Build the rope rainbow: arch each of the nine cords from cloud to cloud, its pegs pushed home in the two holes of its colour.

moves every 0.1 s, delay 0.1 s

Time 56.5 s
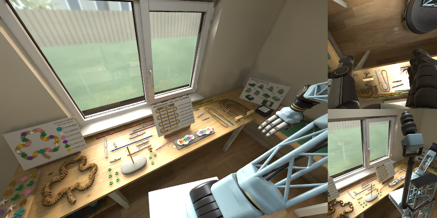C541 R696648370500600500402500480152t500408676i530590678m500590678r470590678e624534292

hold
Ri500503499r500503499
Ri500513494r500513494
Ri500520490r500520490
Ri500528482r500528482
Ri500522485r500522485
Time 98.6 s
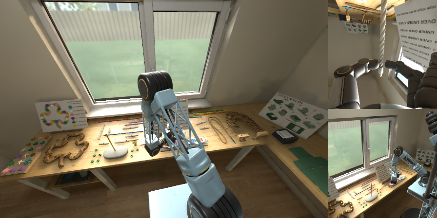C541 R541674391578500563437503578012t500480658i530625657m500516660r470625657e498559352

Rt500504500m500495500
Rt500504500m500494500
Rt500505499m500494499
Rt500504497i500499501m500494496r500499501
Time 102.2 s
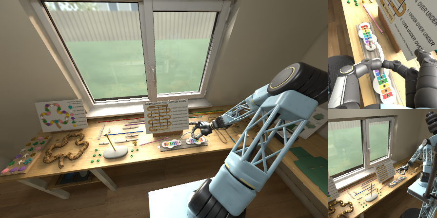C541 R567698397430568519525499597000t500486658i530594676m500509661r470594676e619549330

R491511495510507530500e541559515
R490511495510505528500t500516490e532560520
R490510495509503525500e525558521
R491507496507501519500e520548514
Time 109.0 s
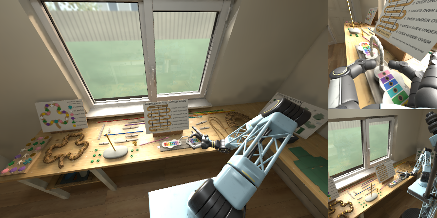C541 R563711392409519536536500593029t500473658i530624657m500525660r470620662e642587341

R502480477504491498500r500505496
R495478471508484498500
R486478468513474497500r500501498e480479508
R479479468517466496500e472480517
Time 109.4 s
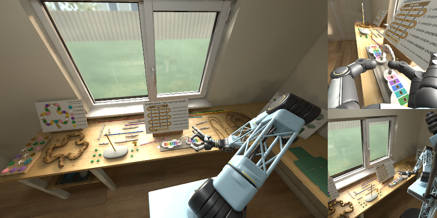C541 R563703381405519522521491597027t500474658i530625657m500524660r470625657e640579337

R472482472519461496500e466482524
R468486475521459497500e462484527
R465489479522459497500r500500501
R462491483523459498500
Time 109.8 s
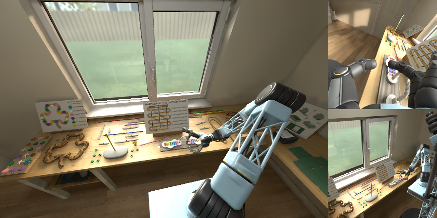C541 R551696368406526476467463587027t500473658i530625657m500524660r470624657e627570345

R460493487524459499500r500500501
R458495490524459500500
R455497493524459501500
R454499496524460502500
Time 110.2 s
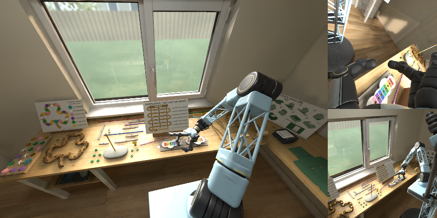C541 R533693361437544436427438529027t500473658i530625657m500524660r470624658e602561356

R453501499524461503500r500501499
R452503502525461504500e441484511
R450505506525461505500e441485508
R449506509525462506500r500502498e443487505
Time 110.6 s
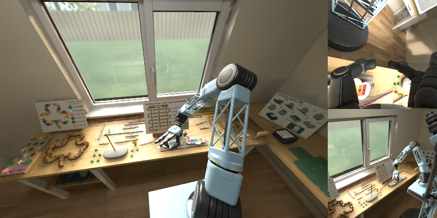C541 R516695361470564429431434470027t500473658i530625657m500524660r470623658e584557361

R450509512524462507500
R450511515524462507500
R449514519525463508500
R450516522525463509500
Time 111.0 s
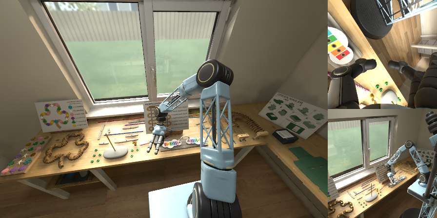C541 R495700367498584447470448420027t500473658i530625657m500524660r470623659e561553363

R452518525525464509500
R453521528524466509500
R457523529520471508500
R463523528516477506500
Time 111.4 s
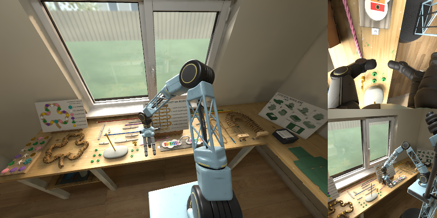C541 R474708379506598479523478405027t500473658i530625657m500524660r470623659e542553363

R472521526511486504500
R481518520506494503500
R490514514503498502500
R497510509
